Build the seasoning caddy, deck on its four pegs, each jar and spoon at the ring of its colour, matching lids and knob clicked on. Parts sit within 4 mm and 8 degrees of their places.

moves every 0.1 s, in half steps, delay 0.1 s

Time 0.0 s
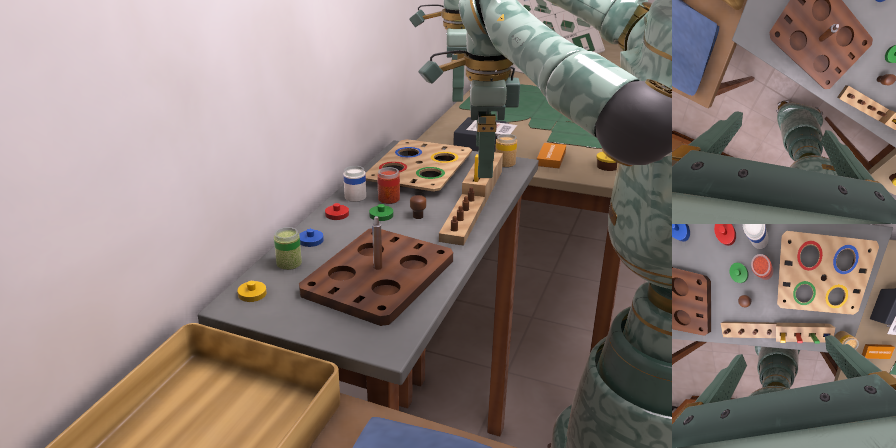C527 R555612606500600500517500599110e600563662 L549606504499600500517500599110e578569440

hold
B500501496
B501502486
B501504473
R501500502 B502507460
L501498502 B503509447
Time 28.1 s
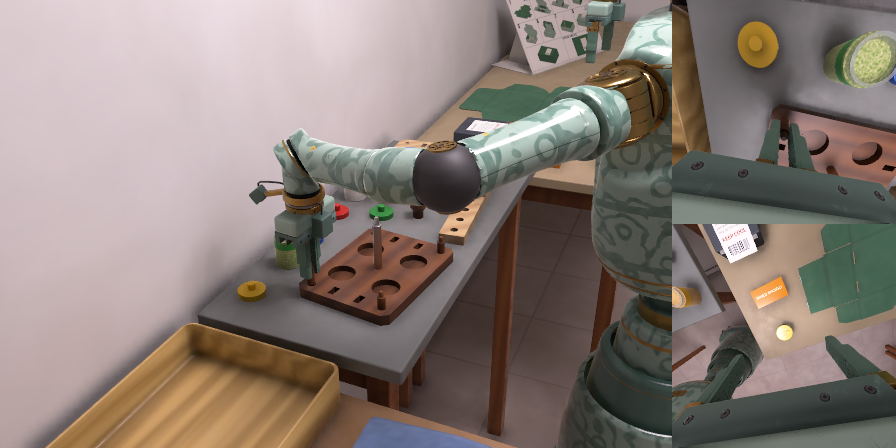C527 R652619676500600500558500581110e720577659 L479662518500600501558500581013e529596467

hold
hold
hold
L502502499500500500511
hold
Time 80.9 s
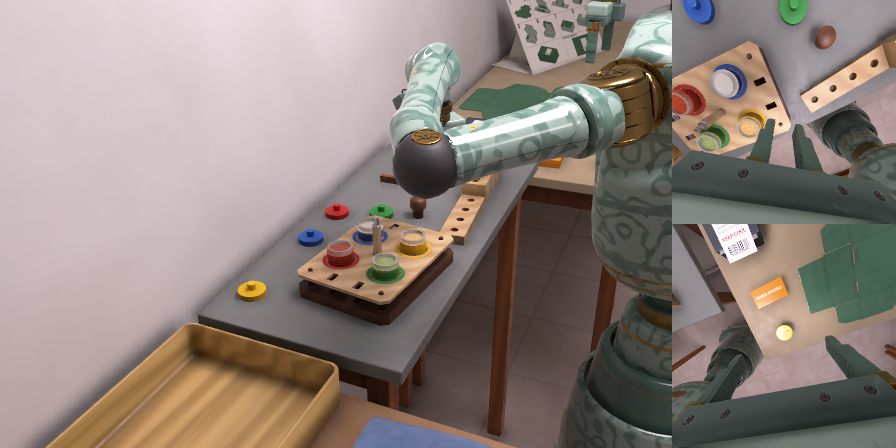C527 R652619676500600500558500581110e720576659 L537638552499600500592501539026e522595483

L548506581502464499500
L547506579502464499500
L547506579502464499500
L548504578502464499500
L548506578500464500500
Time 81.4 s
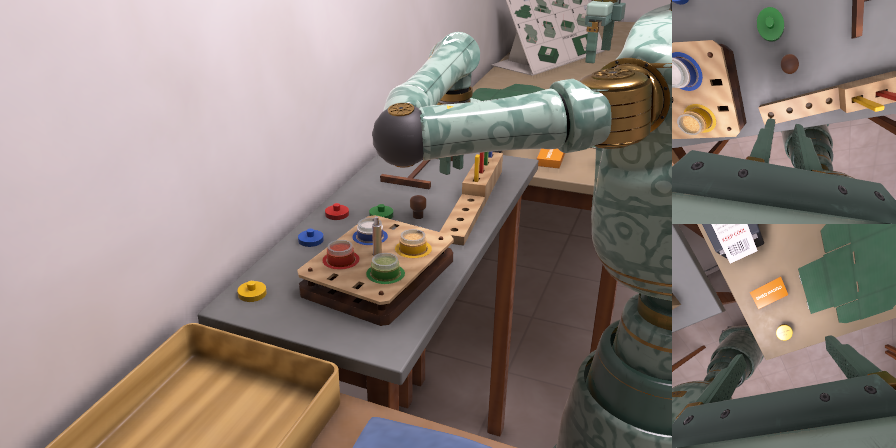C527 R652619676500600500558500581110e720576659 L550639574500600500574500567026e519594509

L548506581502464499500
L547506579503464501500
L547504579503464501500e523496591
L543504574503466501500
L537504562502472499500
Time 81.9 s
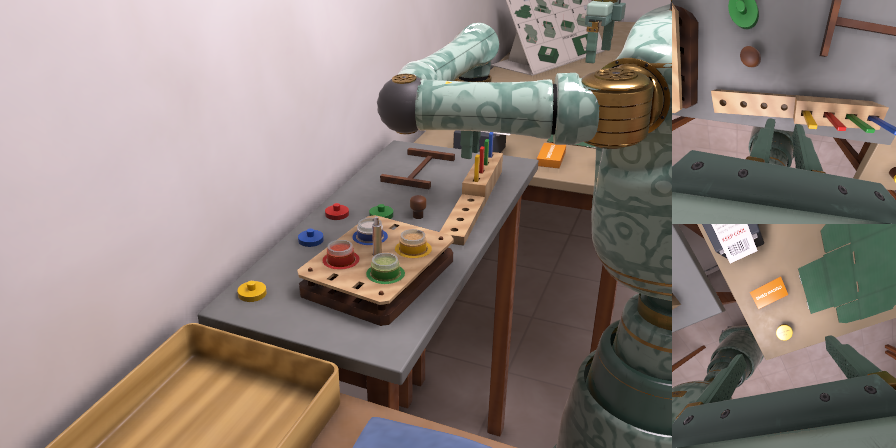C527 R652619676500600500558500581110e720576659 L563641595499600500549501587026e524591534

L526502542502480499500
L512500521
L503500505
hold
hold
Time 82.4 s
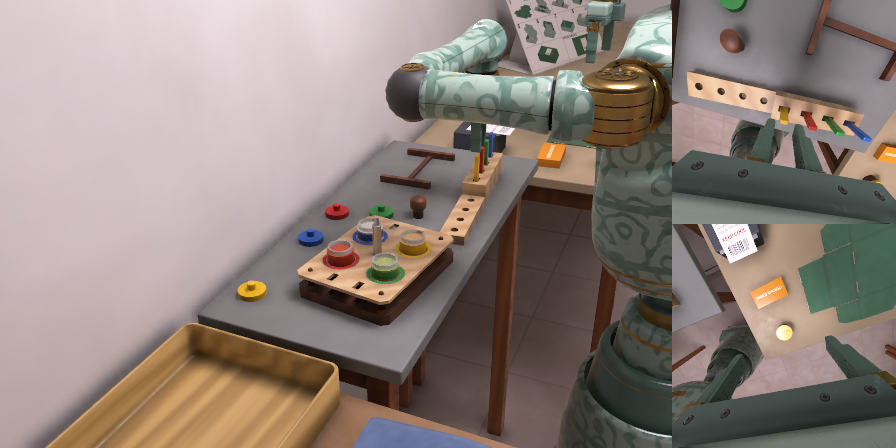C527 R652619676500600500558500581110e720576659 L566641600500600500541500591026e526590540

L500514500502498499500
L500530500
L500538500
L500536500501500502500
L500526500e502526499
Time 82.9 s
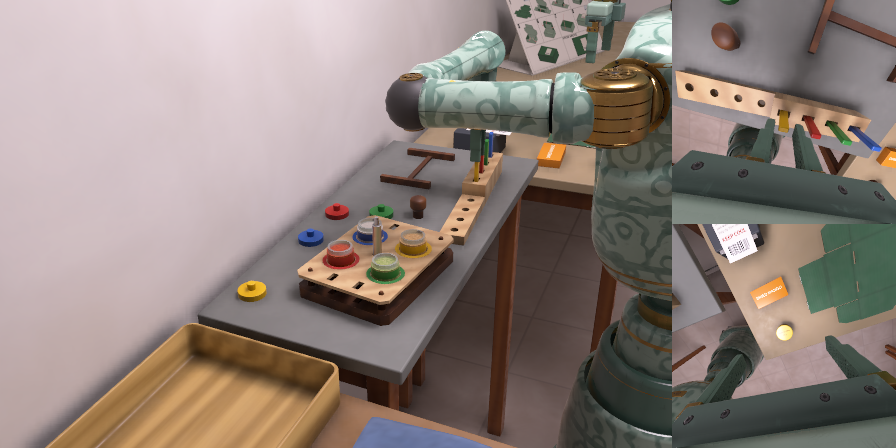C527 R652619676500600500558500581110e721576659 L566648601500600501540499592026e526595540

L501516497
L501508497
L500502500
hold
L500498500500500500481
hold
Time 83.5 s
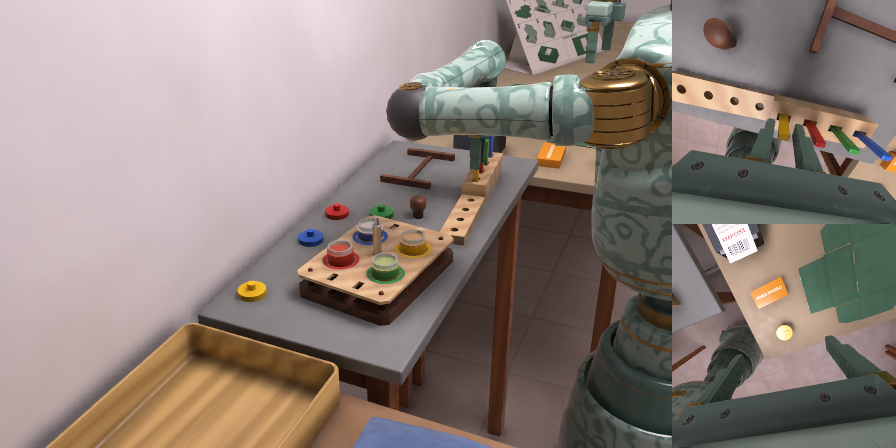C527 R652619676500600500558500581110e721576659 L566651601500600501540499592026e526598540

hold
hold
L502496499
L502476499
L500452500
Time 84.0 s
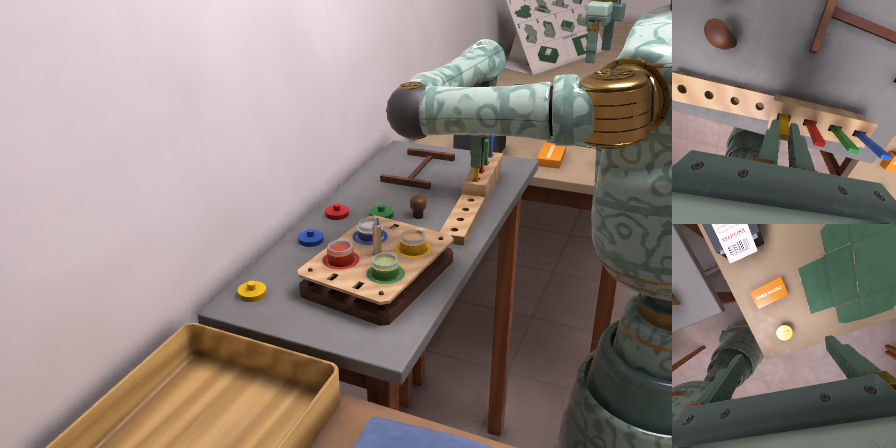C527 R652619676500600500558500581110e720576659 L566649601500600501540499592013e526596540

L500426500
L497416492
L478438464500504500500e485462464
L458470434499506498500e473492429
L446492418499508498500e470506409
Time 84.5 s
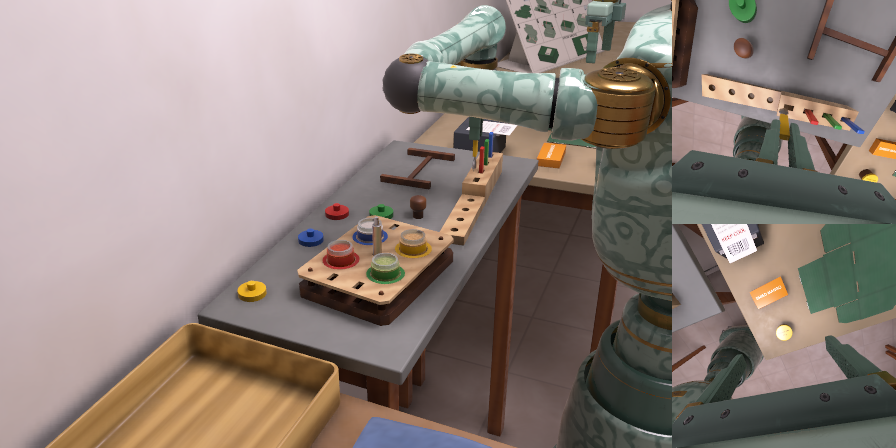C527 R652619677500600500558500581110e721576659 L562633594500600502542499591013e523586532

L441500414498510501500e474508402
L444504415498510501500e481510397
L444504415498508501500e489512399
L443506413497508499500
L443504413497510499500
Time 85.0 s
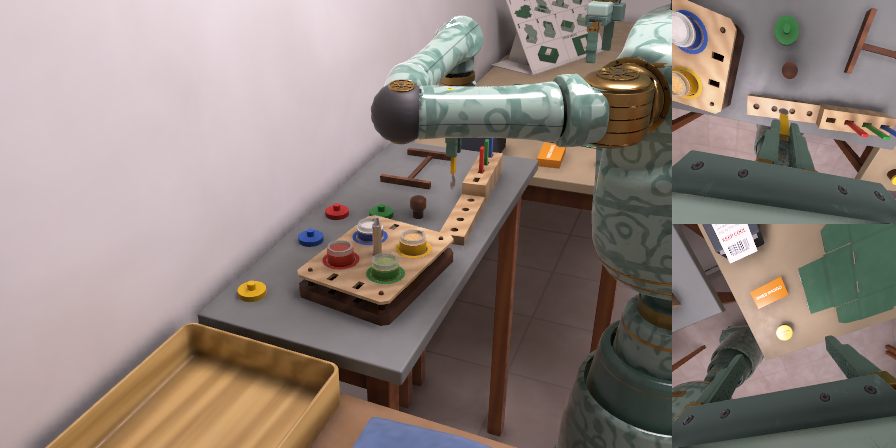C527 R652619676500600500558500581110e721576659 L547633572500600502550499587013e518588505

L443502413498510501500
L443504413498510501500
L444504415500508500500
L448506420500508500500
L462514441498506501500
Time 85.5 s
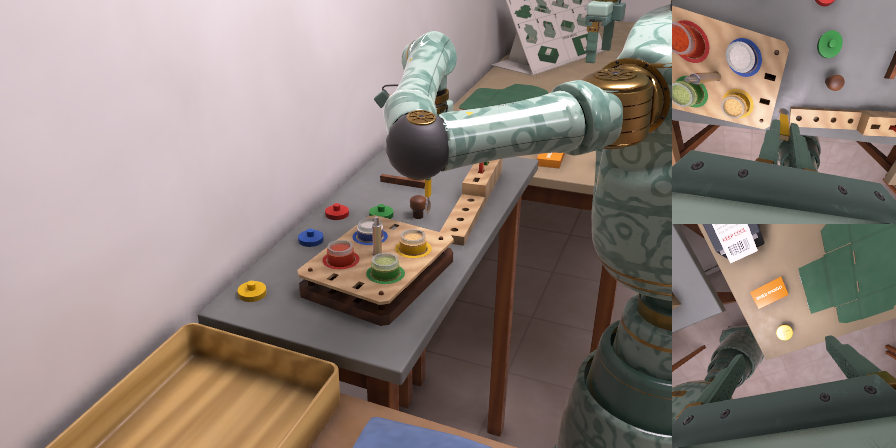C527 R652619676500600500558500581110e721576659 L532634550500600502557498582013e524590477

L480522467
L492516488498502501500
hold
hold
hold
L502502499
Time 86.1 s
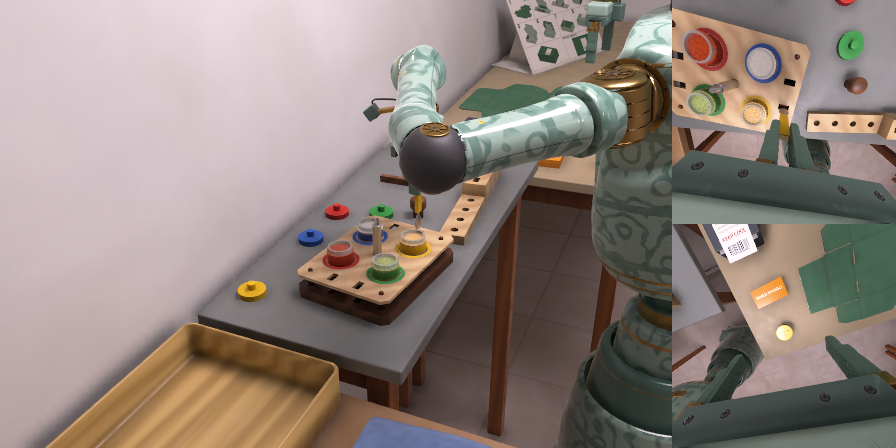C527 R652619676500600500558500581110e721576659 L529637545499600501558499581013e526591473

L502508499
L502516499
L500526500
L500538500
L499546498
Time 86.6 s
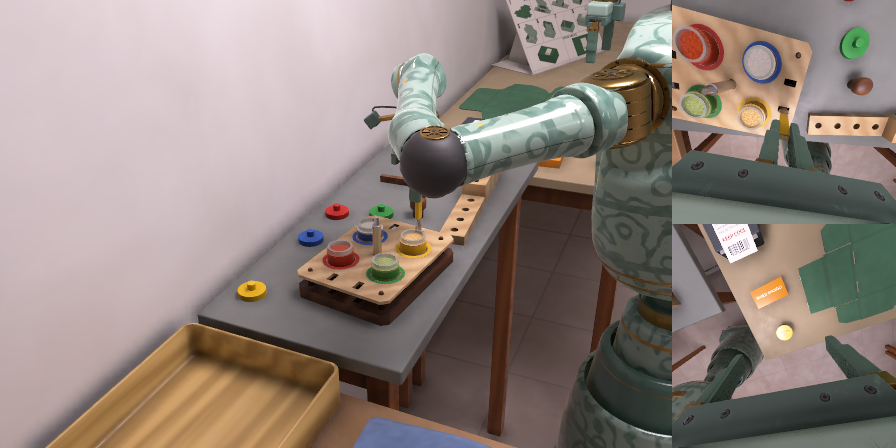C527 R652619676500600500558500581110e720576659 L529643545500600501558499581013e526593473

L501540497
L502528499
L500514500
L500504500
hold
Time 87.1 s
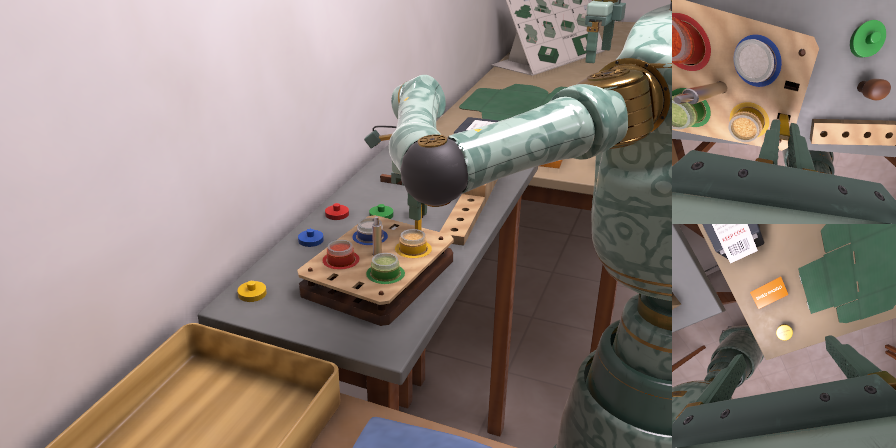C527 R652619676500600500558500581110e720576659 L529650545499600501558499581013e526595472

hold
L502498499500500500513
hold
L500500500
hold
L500486500
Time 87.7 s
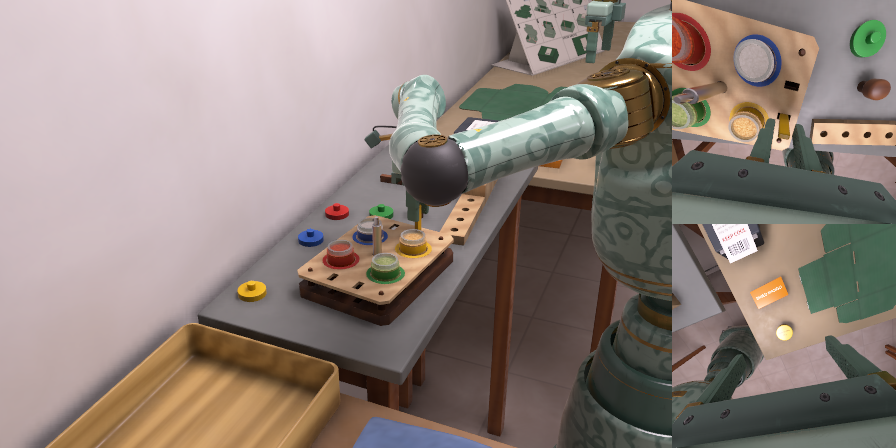C527 R652619676500600500558500581110e721576659 L529650545500600501558499581026e526595472

L500464500
L508442512
L519426528500498500500
L530434552500496500500
L542458573500494500500
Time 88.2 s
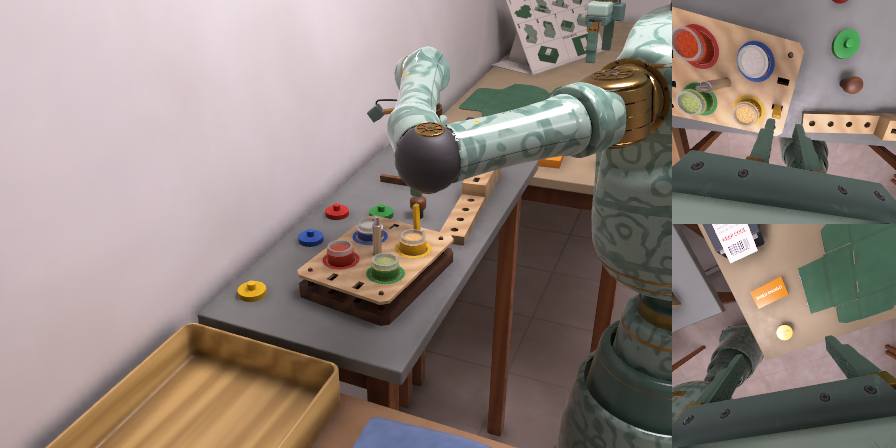C527 R652619676500600500558500581110e720576659 L532635551499600502557499582026e523591479

L550482584498494501500
L554498589500494500500
L554506589500494500500
L554510589502494499500e496504607
L554510589502494499500e505508610
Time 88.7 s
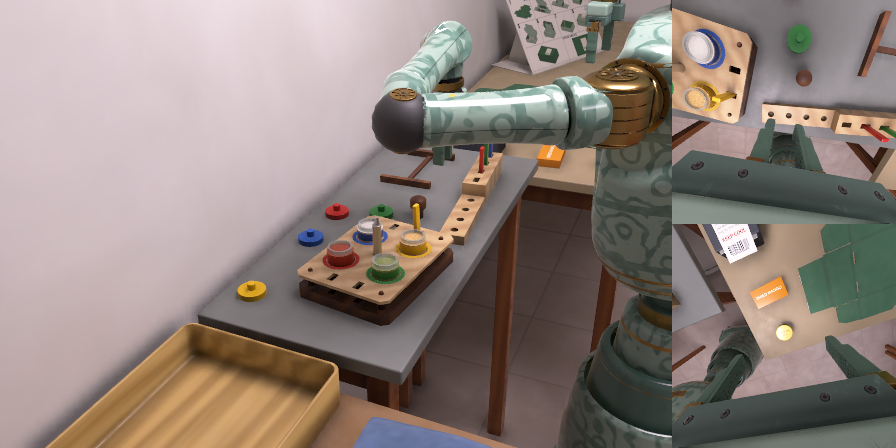C527 R652619676500600500558500581110e720576659 L546634574499600500552500585026e518588508

L555510591502494499500
L555512591502494499500
L552512590502494499500
L551510589503494501500e534506596
L554510589503494501500e540510594
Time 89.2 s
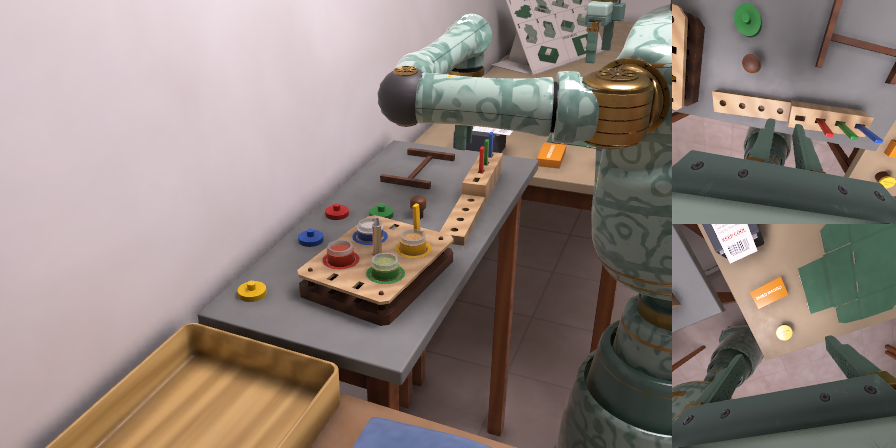C527 R652619676500600500558500581110e720576659 L560637598499600500547501588026e524589536

L555510591502494499500e547510591
L552512590502494499500e551508586
L552512590502494499500e558508582
L551512589503494501500e563510578
L547508579503494501500e561508565
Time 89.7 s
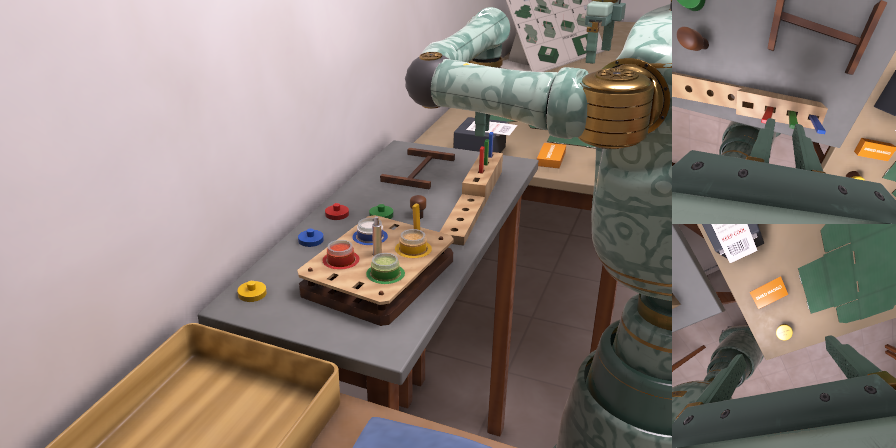C527 R652619676500600500558500581110e720576659 L575640623499600499542501591026e540590560

L535508558
L520504537
hold
hold
hold
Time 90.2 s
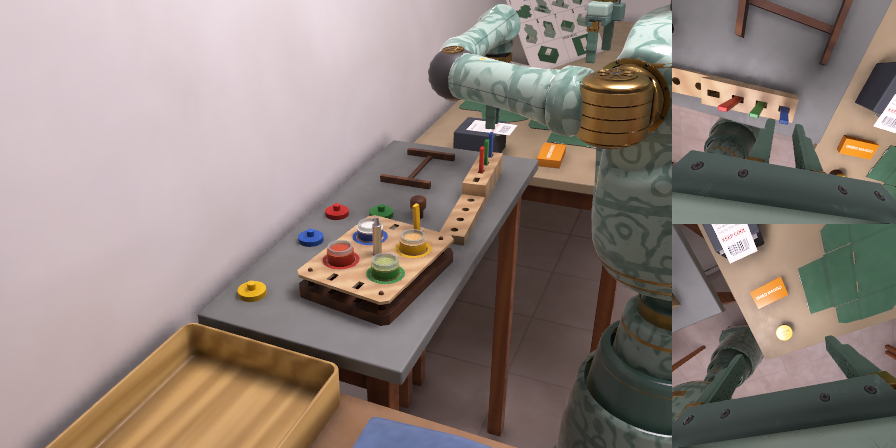C527 R652619676500600500558500581110e720576659 L580641631499600500541500591026e547591567

L500500500
L500502500
L500514500
L500528500502498499500
L503536501
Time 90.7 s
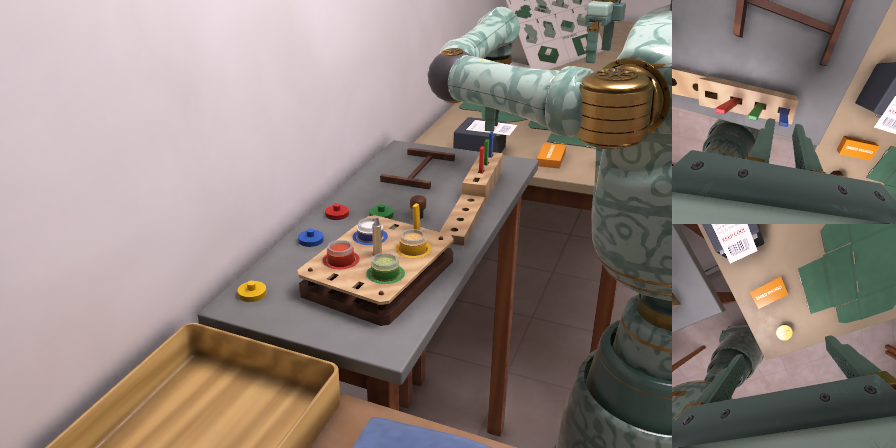C527 R652619676500600500558500581110e721576659 L580644632500600501540499592026e547593567

L502534499
L502526499
L499516498
hold
L500502500
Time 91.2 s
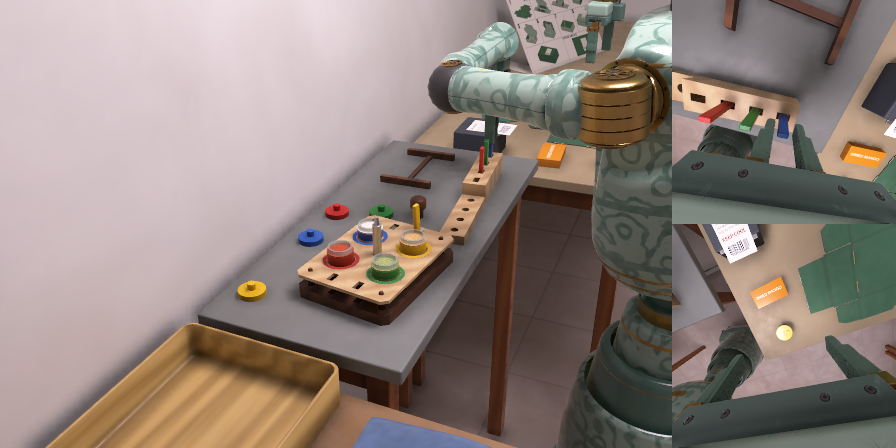C527 R652619676500600500558500581110e720576659 L580650632500600501540499592026e547597566

L502500499
L502500499500500500481
hold
hold
hold
L502484499
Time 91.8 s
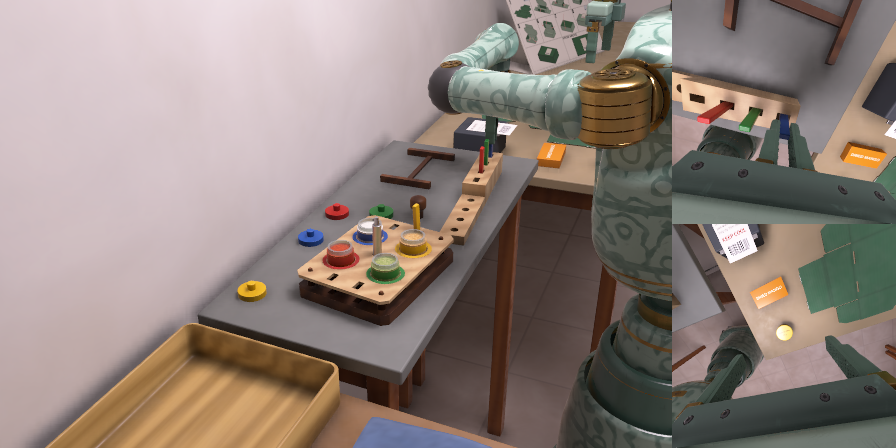C527 R652619676500600500558500581110e720576659 L580650632500600501540499592013e547597566

L502460499
L500430500
L499406498
L494394492e498434497
L488392482500502500500
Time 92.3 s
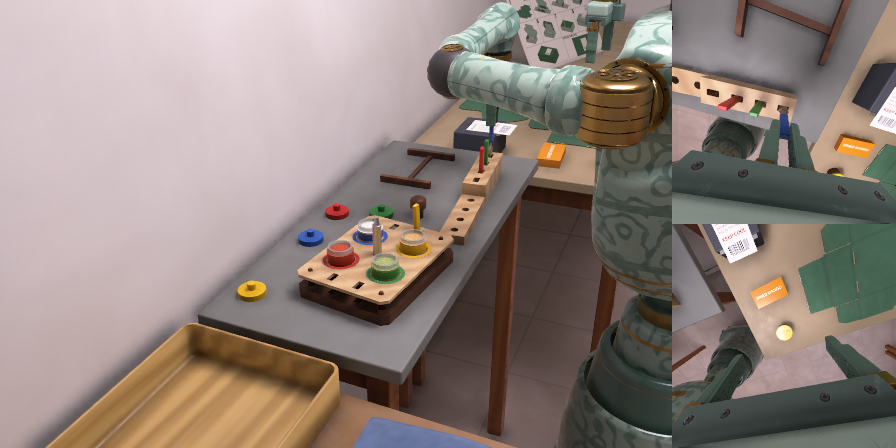C527 R652619676500600500558500581110e720576659 L580634631500600501540499592013e547584566

L474408465499504498500
L455432441499504498500
L441466424498506501500
L435496416498506501500e437508425
L433518412497506499500e438526419
